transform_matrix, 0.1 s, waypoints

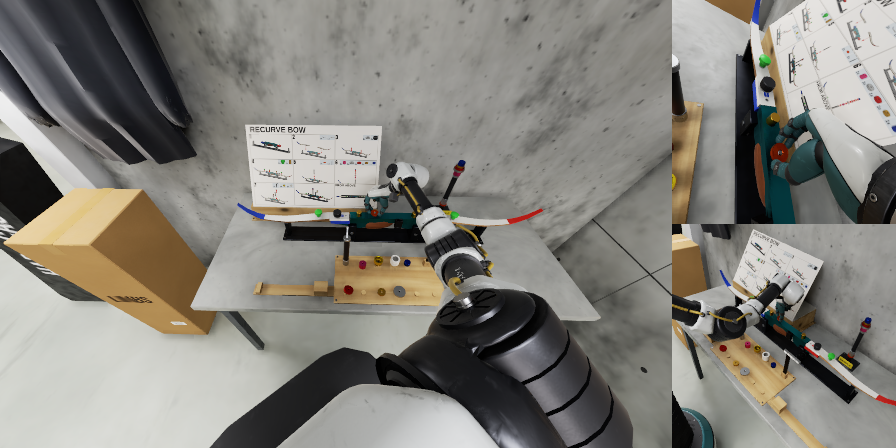R 498 -538 140, -1 1 -100, 93 36 -1, 25, tips 15 26 124, 24 65 125, 5 66 124, -10 43 56, -22 42 51. Base. Head -34 47. Camera 57 -51 756, 56 -38 -73, -57 -82 0
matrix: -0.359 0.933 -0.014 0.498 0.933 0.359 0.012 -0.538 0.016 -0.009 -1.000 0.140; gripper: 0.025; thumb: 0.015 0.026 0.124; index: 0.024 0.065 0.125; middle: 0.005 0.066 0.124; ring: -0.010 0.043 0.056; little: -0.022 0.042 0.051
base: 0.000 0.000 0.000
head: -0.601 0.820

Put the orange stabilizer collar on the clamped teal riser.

matrix: -0.359 0.933 -0.013 0.498 0.933 0.359 0.012 -0.538 0.016 -0.008 -1.000 0.140; gripper: 0.011; thumb: 0.016 0.037 0.122; index: 0.023 0.060 0.124; middle: 0.006 0.064 0.124; little: -0.021 0.041 0.051
base: 0.000 0.000 -0.001
head: -0.597 0.820
